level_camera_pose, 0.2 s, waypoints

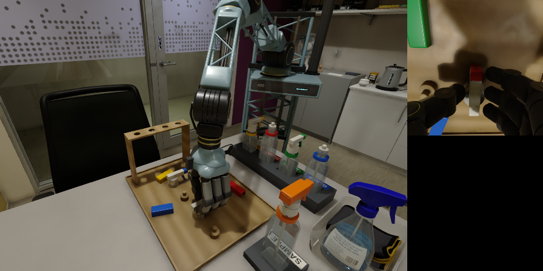R 9 448 450, -6 99 -10, 56 -5 -82, 25, tips 0 -26 175, 30 22 178, 0 23 178, -30 24 178. Base. Camera 508, 1 47 88, 100 -2 0
R502612362494599490556495418025t500500500i500500500m500500500r500500500 B500500500

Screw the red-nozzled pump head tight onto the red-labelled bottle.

R502612362494599490556495418019t500504500i500496500m500496500r500496500
